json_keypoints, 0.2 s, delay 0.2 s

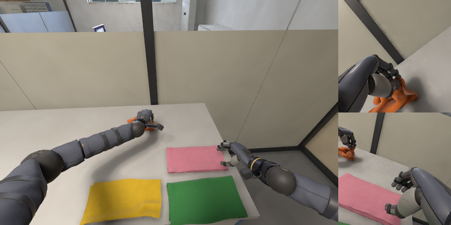R 489 -227 923, 35 39 -85, 92 3 40, 42, tips 15 18 125, 21 75 125, 4 75 126, -12 76 121, -27 78 109. L 746 111 898, 50 -6 -87, -86 4 -50, 0, tips 18 -45 122, 24 -58 126, 4 -54 124, -12 -50 122, -28 -52 110. Base. Head 0 38. Camera 137 0 1436, 79 0 -62, 0 -100 0
{"right": {"points": [446.3, -274.8, 1025.0, 460.2, -228.5, 910.9, 517.2, -226.4, 935.6], "thumb": [14.6, 18.2, 124.6], "index": [20.8, 75.3, 125.4], "middle": [3.7, 75.3, 125.5], "ring": [-12.5, 75.7, 121.3], "little": [-27.3, 77.7, 109.5]}, "left": {"points": [686.5, 118.3, 1002.3, 737.5, 111.0, 893.4, 754.8, 110.2, 903.4], "thumb": [18.0, -45.3, 121.6], "index": [24.2, -58.0, 126.3], "middle": [3.7, -54.1, 124.1], "ring": [-12.5, -50.1, 121.5], "little": [-27.6, -52.1, 109.6]}, "base": [0.0, 0.0, 0.000], "head": [0.001, 0.662]}

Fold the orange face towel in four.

{"right": {"points": [449.2, -261.8, 1033.9, 460.1, -206.6, 923.4, 517.9, -208.1, 945.8], "thumb": [14.7, 17.9, 124.6], "index": [20.8, 75.2, 125.4], "middle": [3.6, 75.2, 125.6], "ring": [-12.5, 75.5, 121.3], "little": [-27.3, 77.6, 109.5]}, "left": {"points": [682.7, 133.0, 1047.3, 731.8, 122.5, 937.9, 749.3, 121.6, 947.7], "thumb": [19.4, -68.1, 109.4], "index": [19.7, -37.8, 117.6], "middle": [4.1, -48.7, 121.4], "ring": [-12.5, -50.9, 121.5]}, "head": [0.001, 0.665]}
